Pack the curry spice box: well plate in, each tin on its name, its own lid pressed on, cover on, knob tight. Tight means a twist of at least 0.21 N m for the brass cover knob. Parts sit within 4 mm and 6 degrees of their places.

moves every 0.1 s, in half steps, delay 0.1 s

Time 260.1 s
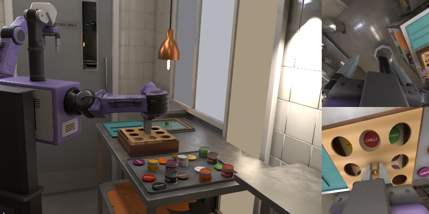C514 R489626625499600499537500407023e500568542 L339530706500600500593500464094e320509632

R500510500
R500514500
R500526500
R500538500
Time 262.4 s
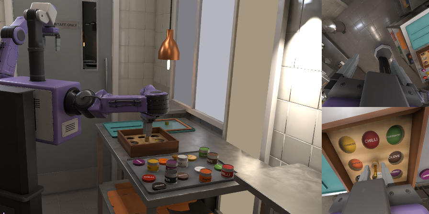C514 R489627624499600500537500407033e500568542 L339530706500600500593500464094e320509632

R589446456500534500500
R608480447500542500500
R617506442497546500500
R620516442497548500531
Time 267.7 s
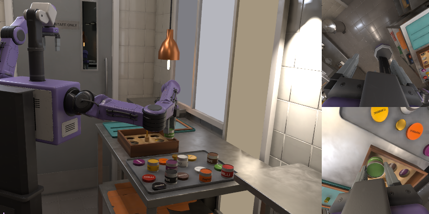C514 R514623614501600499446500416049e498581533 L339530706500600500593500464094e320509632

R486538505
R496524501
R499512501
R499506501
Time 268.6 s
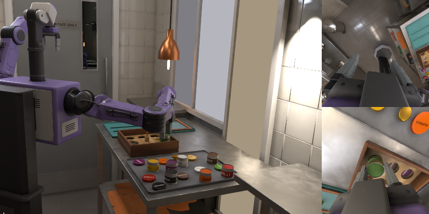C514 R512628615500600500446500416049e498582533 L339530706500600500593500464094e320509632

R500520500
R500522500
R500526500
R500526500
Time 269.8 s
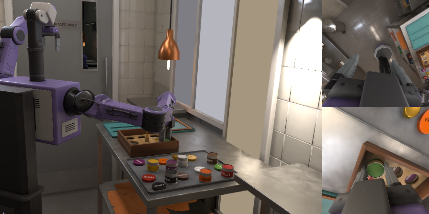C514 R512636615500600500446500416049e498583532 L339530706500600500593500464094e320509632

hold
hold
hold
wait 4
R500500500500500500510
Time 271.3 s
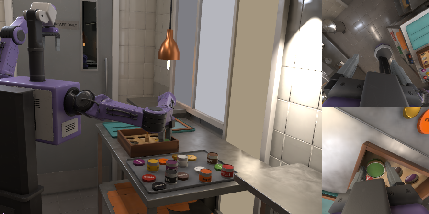C514 R512636615500600500446500416058e498583532 L339530706500600500593500464094e320509632

R506440495
R516424485
R545428466499500501500
R570446446
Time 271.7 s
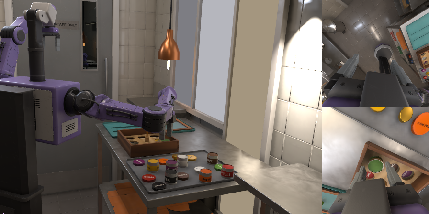C514 R514625614500600500446501416058e497583532 L339530706500600500593500464094e320509632

R591474430
R600496423500500500506
R603508420
R603514420
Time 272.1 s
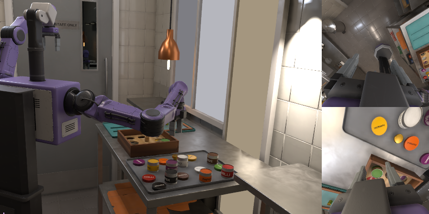C514 R529621602499600501446500416064e495587528 L339530706500600500593500464094e320509632

R603514420
R601516421
R603518420
R601518421
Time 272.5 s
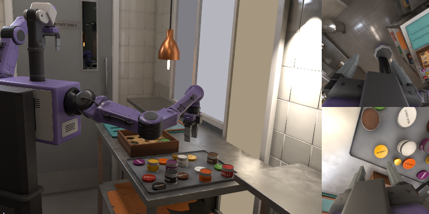C514 R547623589499600501446500416064e495587526 L339530706500600500593500464094e320509632

R597518425
R586518434
R565520450
R545522466
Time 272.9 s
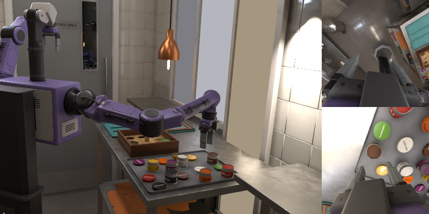C514 R561626578499600501446500416064e496584528 L339530706500600500593500464094e320509632

R524520482499500499500
R510516491
R503510497
hold
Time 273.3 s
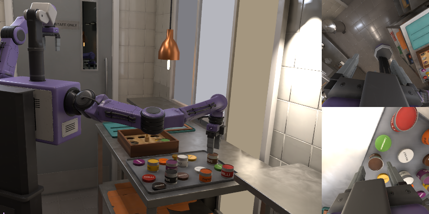C514 R567629574499600500446500416064e496583529 L339530706500600500593500464094e320509632

R500502500
hold
hold
R500518500
R497534500
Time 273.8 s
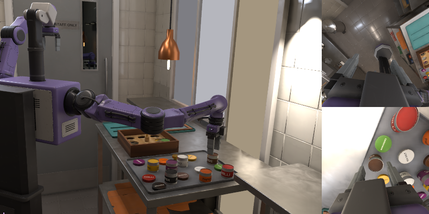C514 R567630574500600500446500416064e496583529 L339530706500600500593500464094e320509632

R497542500
R499534499
R500520500
hold
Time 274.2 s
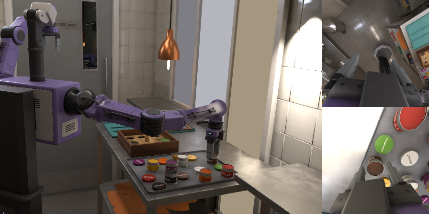C514 R567636574499600500446499416064e496584529 L339530706500600500593500464094e320509632

hold
R500500500501500499476
hold
hold
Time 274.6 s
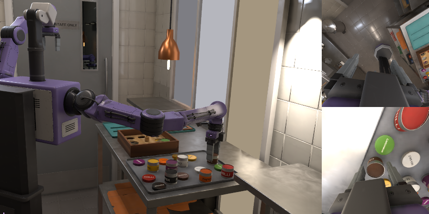C514 R567637574500600500446500416056e496585529 L339530706500600500593500464094e320509632

hold
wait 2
R488488505
R474474513
R446460526
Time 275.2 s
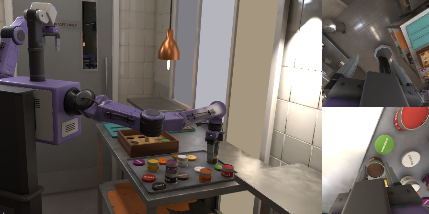C514 R566636574500600501446501416049e496585528 L339530706500600500593500464094e320509632

R421454538499500501500
R401454548e482524473
R389454556499500501500e484522479
R383458558
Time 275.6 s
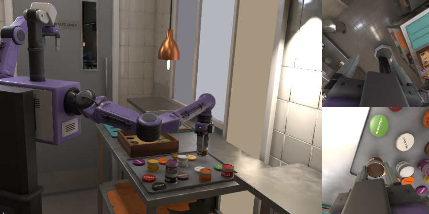C514 R550628582501600500446500416049e492590523 L339530706500600500593500464094e320510632

R380460561
R379464559
R377466558
R376468559
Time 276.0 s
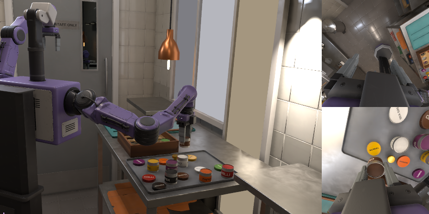C514 R532622591501600500446500416049e491591522 L339530706500600500593500464094e320509632

R376474559
R376482562
R377496560
R389518556e513506526
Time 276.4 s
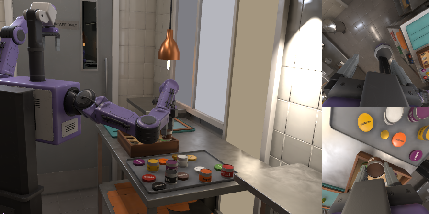C514 R509618602501600500446500416049e493590524 L339530706500600500593500464094e320509632

R407540545
R436552530
R465552515
R486540505
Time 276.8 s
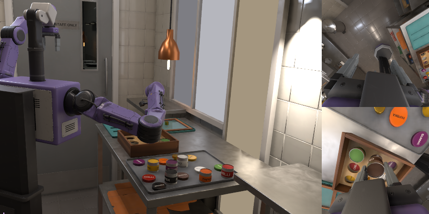C514 R497624608500600499446500416049e494591527 L339530706500600500593500464094e320510632

R496526501
hold
R499506501
hold
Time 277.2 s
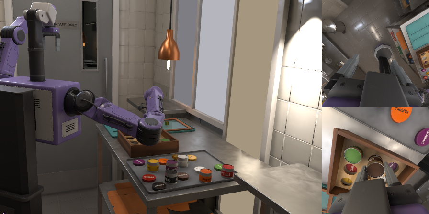C514 R496628608500600500446500416049e493593527 L339530706500600500593500464094e320510632

hold
hold
R501504499
R501512499
R501518499
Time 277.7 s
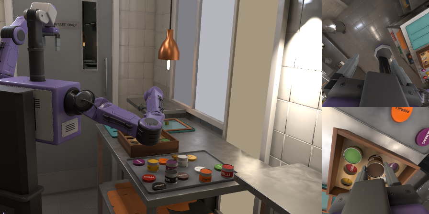C514 R496629608500600500446500416049e493593527 L339530706500600500593500464094e320510632

R500522500
R500524500
R500526500
R500522500
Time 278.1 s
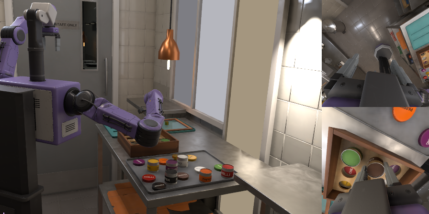C514 R496633608500600500446500416049e493595526 L339530706500600500593500464094e320510632

R500518500
hold
hold
hold
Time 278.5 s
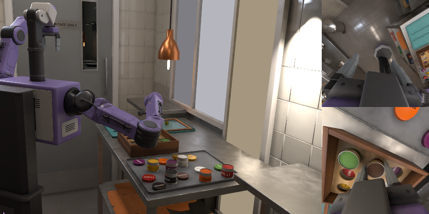C514 R496636608500600500446500416049e492596526 L339530706500600500593500464094e320509632

hold
R500500500
hold
hold
hold
R500500500500500500512
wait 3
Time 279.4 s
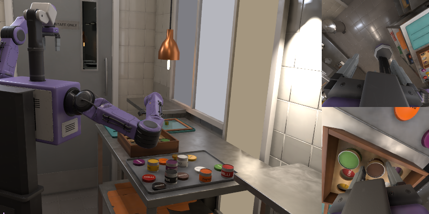C514 R496636608500600500446500416061e492596526 L339530706500600500593500464094e320510632

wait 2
R500484500
R500466497
R511440485
R523428466
R544436437
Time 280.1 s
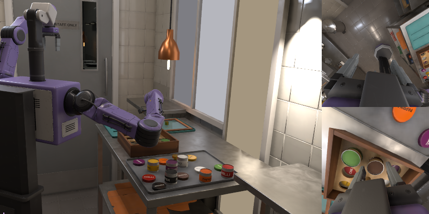C514 R496631608500600500446500416061e493594526 L339530706500600500593500464094e320510632

R558456411
R570480395
R575494388497500500503
R575504388
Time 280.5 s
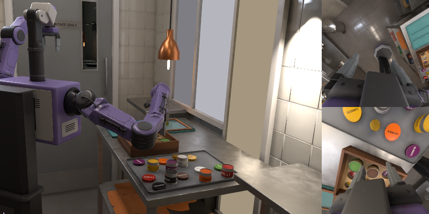C514 R505622595500600501446501416061e488595518 L339530706500600500593500464094e320510632

R575506388
R575506388
R576506387
R578508386
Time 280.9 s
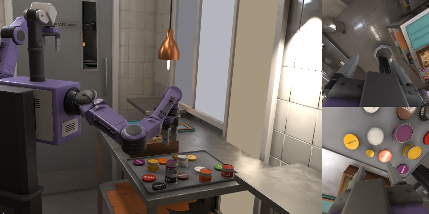C514 R520623574499600500446500416064e478595506 L339530706500600500593500464094e320510632

R578508386e470470463
R576508387
R575508388
R576508390
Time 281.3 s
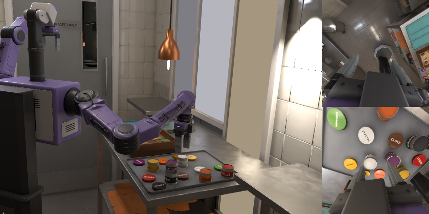C514 R531624557499600500446499416064e474592501 L339530706500600500593500464094e320510632

R576510390
R572510394e500474494
R564512403e504478499
R550514427e507482502
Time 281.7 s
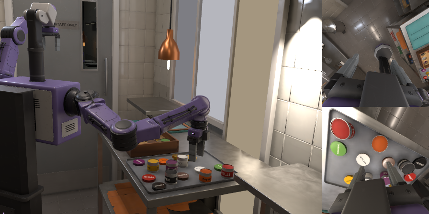C514 R544625539499600500446499416064e473588499 L339530706500600500593500464094e320510632

R534518448
R519518473
R508514488
R501510499
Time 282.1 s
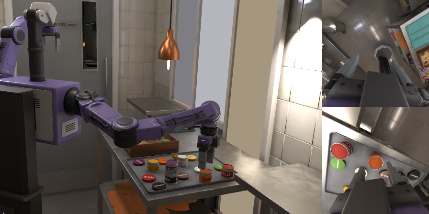C514 R551628528499600500446499416064e474586500 L339530706500600500593500464094e320509632

hold
hold
R500500500
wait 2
R500510500501500499500
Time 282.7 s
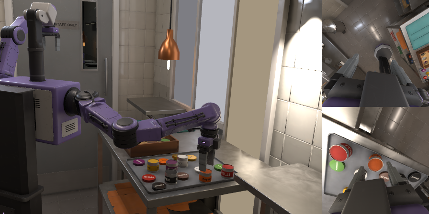C514 R552629528500600499446499416064e474587500 L339530706500600500593500464094e320509632

R500522500
R499532499
R500536500
R500530500
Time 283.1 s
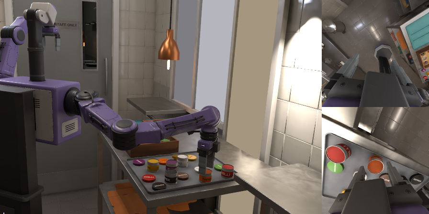C514 R552633528500600500446500416064e473588500 L339530706500600500593500464094e320509632

R500522500
R499512499
hold
hold
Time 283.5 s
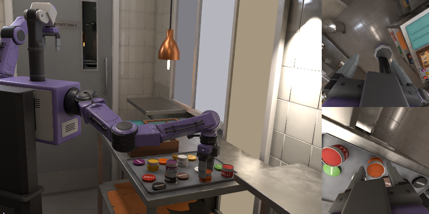C514 R552637528500600500446500416064e473590500 L339530706500600500593500464094e320509632

R500500500500500500476
hold
hold
hold
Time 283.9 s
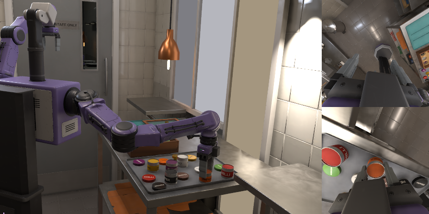C514 R552637528500600500446500416049e473590500 L339530706500600500593500464094e320509632

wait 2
R498482504
R495462507
R486436523
R473420539
R459418565
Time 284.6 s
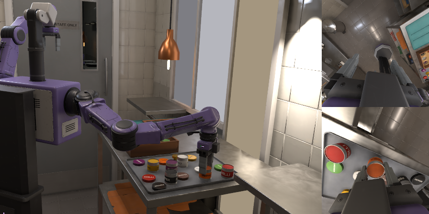C514 R550630530500600500446500416049e473587499 L339530706500600500593500464094e320509632

R449426585501500501500
R441440600
R435452608
R432464611
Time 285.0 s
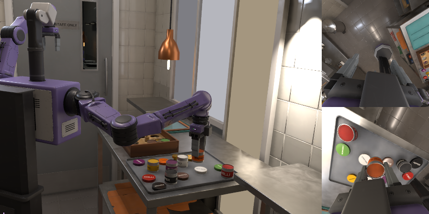C514 R542618544501600500446500416049e474583499 L339530706500600500593500464094e320509632

R429472613e524508521
R431478615
R429482616
R431486615
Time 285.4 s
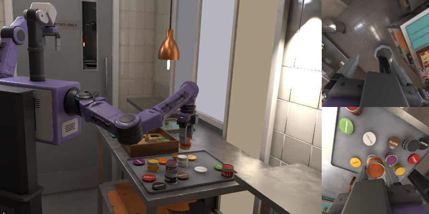C514 R530613563500600500446500416049e479584504 L339530706500600500593500464094e320509632

R429488616
R431488615
R429488616
R429488616
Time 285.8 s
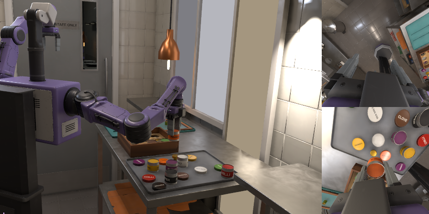C514 R518611583500600500446500416049e487584512 L339530706500600500593500464094e320509632

R430490618
R432490616
R431488615
R429488616
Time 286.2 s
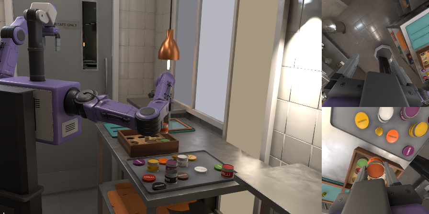C514 R507609600500600500446500416049e493581522 L339530706500600500593500464094e320509632

R429490616
R430496618
R432506616
R434524612
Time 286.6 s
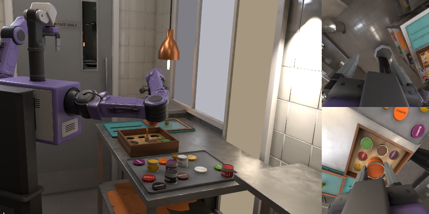C514 R494608623500600500446500416049e501569543 L339530706500600500593500464094e320509632

R437544604
R450568582
R465584557
R483582529
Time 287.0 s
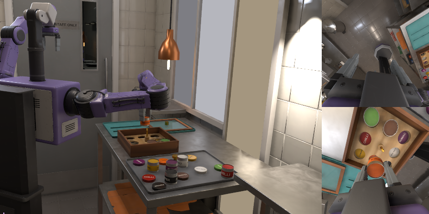C514 R485614638500600499446500416049e501565556 L339530706500600500593500464094e320509632

R495566512
R500544503
R501524501
R500512500
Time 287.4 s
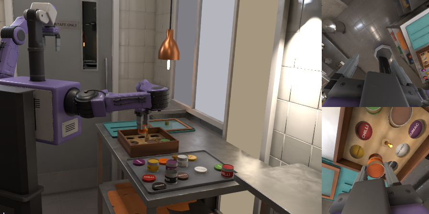C514 R482626642500600500446500416049e501567560 L339530706500600500593500464094e320509632

R500506500
hold
hold
hold
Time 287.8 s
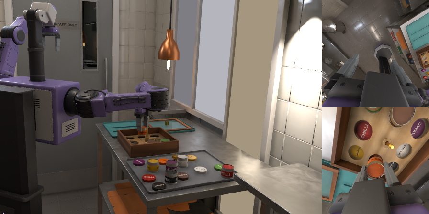C514 R482628642500600500446500416049e501567560 L339530706500600500593500464094e320509632

R500506500
R501512499
R500522497
R500528497
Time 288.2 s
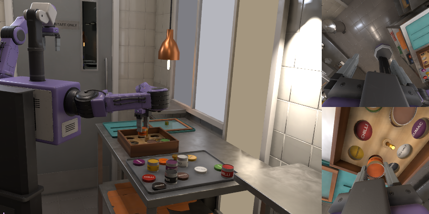C514 R483630642500600501446500416049e501568560 L339530706500600500593500464094e320509632

R499530499
R500528500
R500524500
R500518500
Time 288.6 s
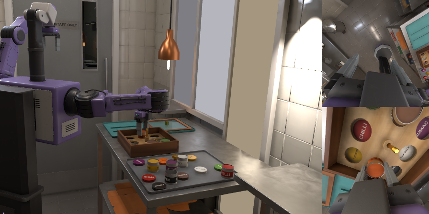C514 R482634641500600500446500416049e502569560 L339530706500600500593500464094e320509632

hold
hold
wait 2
R500504500500500500512
hold
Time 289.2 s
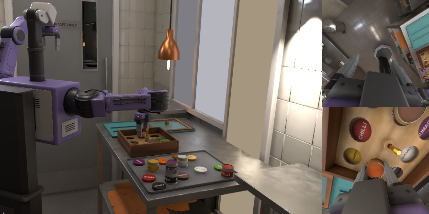C514 R482636641500600500446500416049e502569560 L339530706500600500593500464094e320509632

hold
hold
hold
hold
R500482500
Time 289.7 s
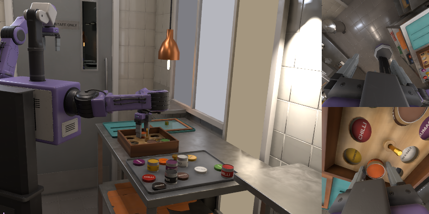C514 R482636641500600500446500416061e502569560 L339530706500600500593500464094e320509632

R500460500
R506432495
R514412485
R533410462
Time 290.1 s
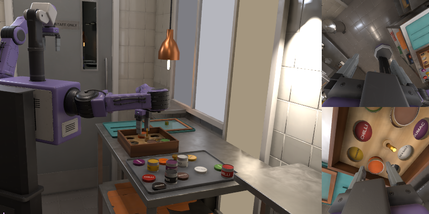C514 R483629641500600501446501416061e501568560 L339530706500600500593500464094e320509632

R553420440
R573446419
R584468407499500501503
R590490402
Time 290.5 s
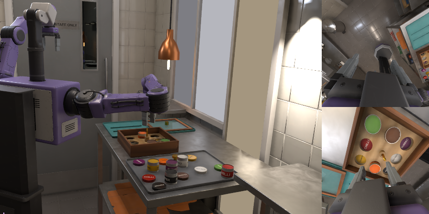C514 R494616629500600501446501416061e501569545 L339530706500600500593500464094e320509632

R590504402
R590510402
R590512402
R591514401e472534429
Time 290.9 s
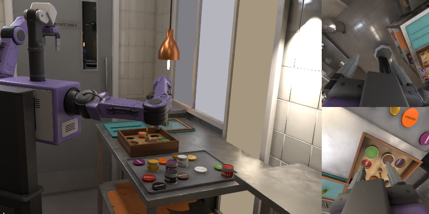C514 R508616614499600501446501416061e498575534 L339530706500600500593500464094e320509632

R591514401
R591514401
R591512401
R591514401
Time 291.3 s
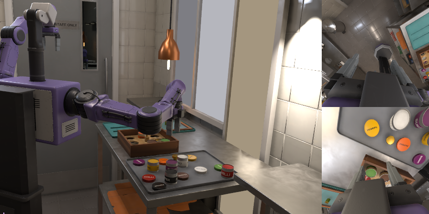C514 R523618598499600501446500416064e493581522 L339530706500600500593500464094e320510632

R591514401
R591514401
R591514401
R591514401
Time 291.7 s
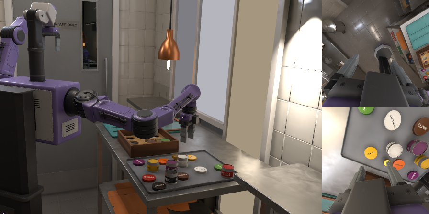C514 R541621579499600501446500416064e489583515 L339530706500600500593500464094e320510632

R591512401
R591514401
R591514401
R591516401
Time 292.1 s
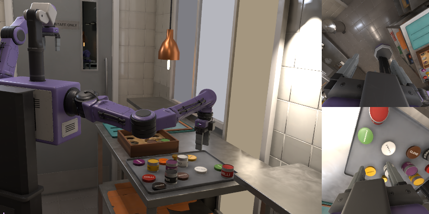C514 R554623564499600501446500416064e489582515 L339530706500600500593500464094e320510632

R590514402
R586514408
R577514415
R559518434
